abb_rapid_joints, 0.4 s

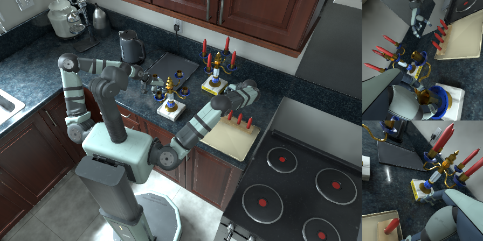R joints 134 28 -20 64 -51 -42 -13, 582 -361 187, -12 23 -97, 90 44 0, 74, tips 12 -4 104, 20 83 105, 5 83 105, -8 34 55. L joints 150 20 57 115 33 -15 -29, 438 -12 244, 0 0 -100, -71 70 0, 13, tips 13 -21 104, 13 -57 105, 5 -37 59, -8 -36 52. Torso joints 766. Base. Camera -417 -447 1212, 58 21 -78, 33 -94 -1
T_ROB_R: MoveAbsJ [133.8,28.5,-20.2,63.6,-51.0,-42.2,-13.0], vmax, fine, tool0;
T_ROB_R: g_MoveTo 74.2;
T_ROB_R: Set_thumb [12.5,-3.9,104.4];
T_ROB_R: Set_index [20.1,83.0,105.3];
T_ROB_R: Set_middle [5.2,82.8,105.4];
T_ROB_R: Set_ring [-8.2,33.9,55.3];
T_ROB_L: MoveAbsJ [149.7,19.7,57.0,114.8,32.5,-15.5,-29.1], vmax, fine, tool0;
T_ROB_L: g_MoveTo 13.5;
T_ROB_L: Set_thumb [12.7,-21.2,104.1];
T_ROB_L: Set_index [12.9,-57.5,105.3];
T_ROB_L: Set_middle [5.2,-37.1,58.7];
T_ROB_L: Set_ring [-8.4,-35.7,51.9];
Set_torso [766.3];
Set_base [0.0,0.0,0.0];

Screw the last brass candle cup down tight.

T_ROB_R: MoveAbsJ [133.7,28.5,-20.1,63.5,-50.9,-42.3,-12.9], vmax, fine, tool0;
T_ROB_R: g_MoveTo 74.4;
T_ROB_R: Set_thumb [12.4,-4.6,104.6];
T_ROB_R: Set_index [20.1,82.4,105.3];
T_ROB_R: Set_middle [5.2,83.0,105.4];
T_ROB_R: Set_ring [-8.2,34.0,54.9];
T_ROB_L: MoveAbsJ [149.6,19.7,56.9,114.8,32.5,-15.5,-29.2], vmax, fine, tool0;
T_ROB_L: g_MoveTo 0.0;
T_ROB_L: Set_thumb [5.4,-34.9,102.3];
T_ROB_L: Set_index [19.0,-44.6,102.3];
T_ROB_L: Set_middle [5.1,-37.4,58.2];
T_ROB_L: Set_ring [-8.4,-35.6,51.5];
Set_base [0.0,0.1,0.0];
